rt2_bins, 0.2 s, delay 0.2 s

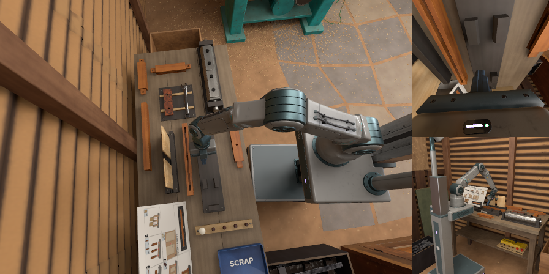R 592 30 104, -5 42 -91, -99 -12 0, 0. Base. Camera 583 208 1072, 0 -29 -96, -100 1 0

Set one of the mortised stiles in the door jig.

0 147 137 123 128 128 126 138 128 128 128
